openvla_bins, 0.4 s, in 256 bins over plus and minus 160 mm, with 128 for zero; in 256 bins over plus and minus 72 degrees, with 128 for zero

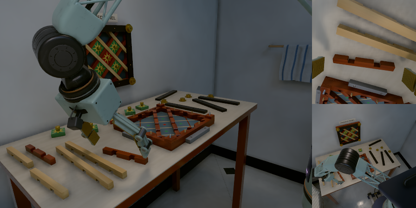R -108 130 663, 25 69 67, -89 -11 44, 175. Base. Camera 359, -3 -96 -29

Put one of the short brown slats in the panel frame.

128 128 127 128 129 128 254 128 128 128
